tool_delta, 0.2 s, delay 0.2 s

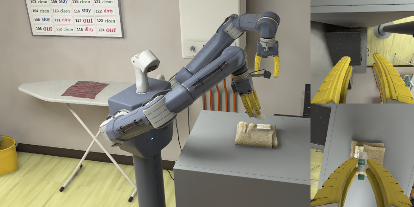R 326 839 1554, 33 94 -7, -21 0 -98, 22. L 440 819 1862, 0 100 0, -97 0 23, 60. Camera 946, -4 44 90, 100 8 0

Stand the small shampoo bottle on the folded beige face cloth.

R510498503510472454493 L500500500500500500499
